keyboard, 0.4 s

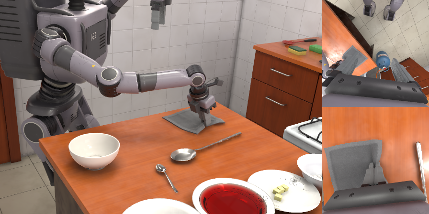R 201 631 1323, 29 93 24, 66 -1 -76, 5. L 7 328 1563, 0 100 0, 22 0 97, 94. Camera 650, 2 40 92, 100 -5 0

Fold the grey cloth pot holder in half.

R> a19 r46 w20 k5 l4 x1
